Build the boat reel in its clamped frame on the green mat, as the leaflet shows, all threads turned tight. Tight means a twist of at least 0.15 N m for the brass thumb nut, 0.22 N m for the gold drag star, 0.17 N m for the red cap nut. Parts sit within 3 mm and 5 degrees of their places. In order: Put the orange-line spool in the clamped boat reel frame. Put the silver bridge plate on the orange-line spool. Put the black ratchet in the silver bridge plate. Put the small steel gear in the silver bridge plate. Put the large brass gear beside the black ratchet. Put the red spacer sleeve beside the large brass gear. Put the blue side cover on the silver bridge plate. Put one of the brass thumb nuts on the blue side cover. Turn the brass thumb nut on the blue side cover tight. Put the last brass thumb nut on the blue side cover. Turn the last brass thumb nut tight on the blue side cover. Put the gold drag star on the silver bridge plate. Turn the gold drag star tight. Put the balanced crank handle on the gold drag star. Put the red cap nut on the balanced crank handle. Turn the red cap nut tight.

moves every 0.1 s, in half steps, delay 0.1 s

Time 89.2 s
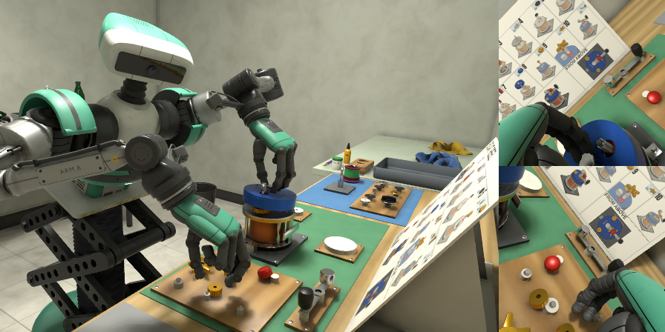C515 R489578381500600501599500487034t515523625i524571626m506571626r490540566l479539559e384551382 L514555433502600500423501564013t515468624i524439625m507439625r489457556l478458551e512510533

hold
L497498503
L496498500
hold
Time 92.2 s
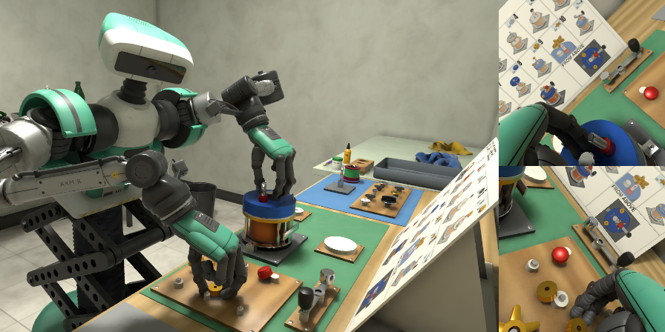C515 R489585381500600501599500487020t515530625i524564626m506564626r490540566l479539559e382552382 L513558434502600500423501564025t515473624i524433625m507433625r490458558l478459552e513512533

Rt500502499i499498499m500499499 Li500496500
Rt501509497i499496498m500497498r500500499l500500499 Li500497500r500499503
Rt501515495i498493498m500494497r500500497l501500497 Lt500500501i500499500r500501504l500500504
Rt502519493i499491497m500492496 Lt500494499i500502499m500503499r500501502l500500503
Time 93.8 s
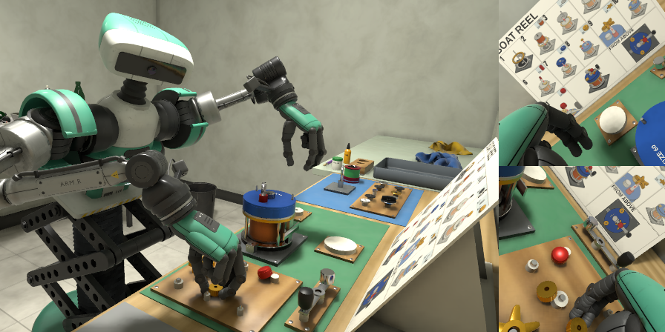C515 R489585381500600501599500487015t515532624i524562626m506562625r490541557l478541552e382553382 L533547455501600499417501556029t515476624i524431626m506431625r490460566l478460559e514511551

R500486500r500502499l500501499 L584514594500484500500
R500480500 L581520591500488500500
R500480500 L573526583500492500500
R500478500 L557524564500494500500
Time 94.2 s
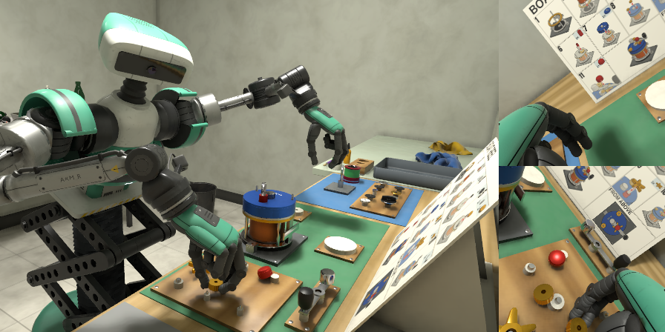C515 R489582381500600501599500487015t515532624i524562626m506562625r490543556l478542551e383552382 L551551475501600499412501547029t515476624i524431625m506431625r490460566l478460559e513517568

R499476502 L539518545
L519508522e495502513
R500494500
hold
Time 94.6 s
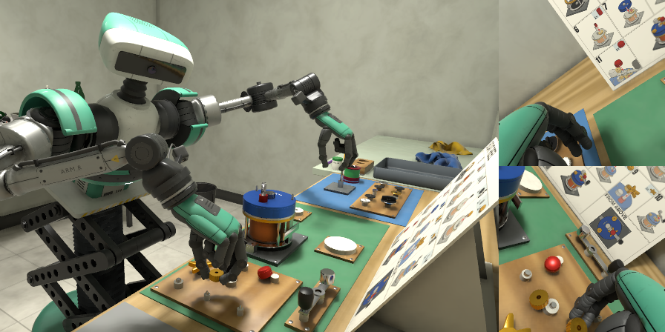C515 R489578381500600501599500487015t515532624i524562626m506562625r490543556l478542551e384551382 L558554483500600499411501545029t515476624i524431625m506431625r490460566l478460559e512521576

hold
hold
hold
R511486517500488500500
R523472535500472500500
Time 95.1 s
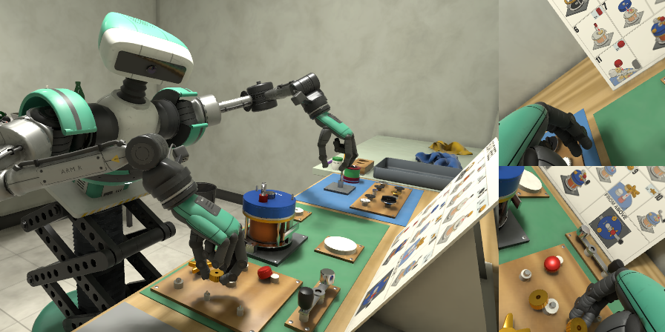C515 R489578381500600501599500487015t515532624i524562626m506562625r490543556l478542551e384551382 L558554483500600499411501545029t515476624i524431625m506431625r490460566l478460559e512521576

R541456556500452500500
R552446571500436500500
R554448576500424500500
R553454576500416500500
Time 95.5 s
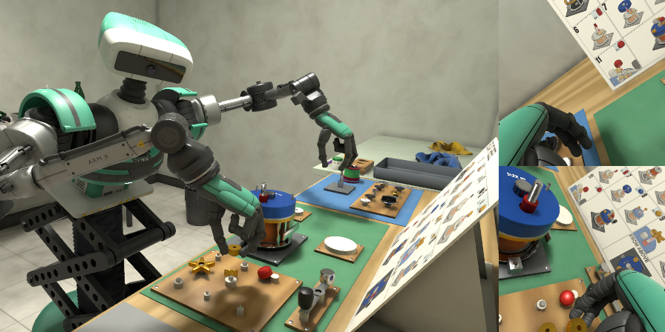C515 R497570392499600501598501521015t515532624i524562626m506562625r490543556l478542551e397551383 L558554483501600499411501545029t515476624i524431625m506431625r490460566l478460559e512521576

R551458573502412501500
R551460573503412499500
R551464573503412499500 L499498502
R553466576501414498500
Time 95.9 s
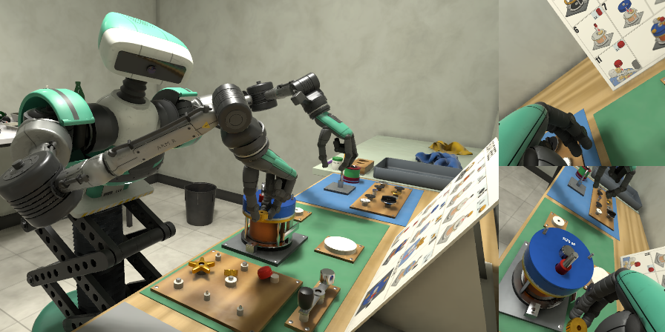C515 R509560408499600502565500576015t515532624i524562626m506562625r490543556l478542551e422548390 L558554483501600499411501545029t515476624i524431625m506431625r490460566l478460559e512521575

R557470580500426500500e608434593
R557476582500442500500e595424600
R542490563500462500500e565444587
R526504540501478498500e538472557
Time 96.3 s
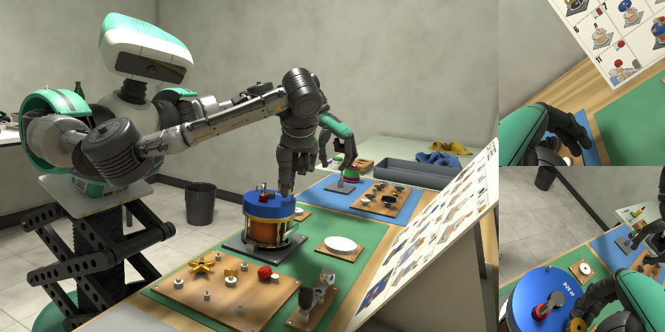C515 R521554425498600502515499599015t515532624i524562626m506562625r490543556l478542551e446535409 L558554483500600499411501545029t515476624i524431625m506431625r490460566l478460559e512521576

R511508515501490498500
R504504501
hold
hold
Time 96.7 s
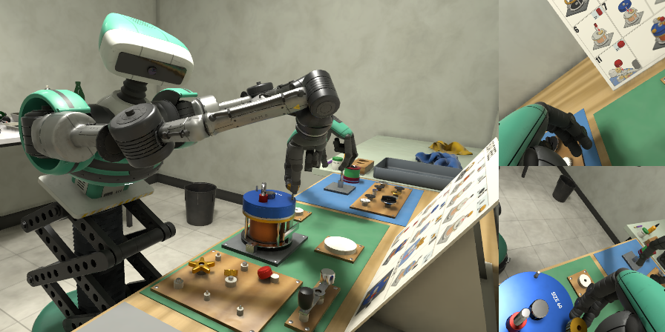C515 R525555430498600502504498600015t515532624i524562626m506562625r490543556l478542551e451531418 L558554483501600499411501545029t515476624i524431625m506431625r490460566l478460559e512521576

R497502501498500499500
R498504499496502499500
R500506500496502499500
R501508503
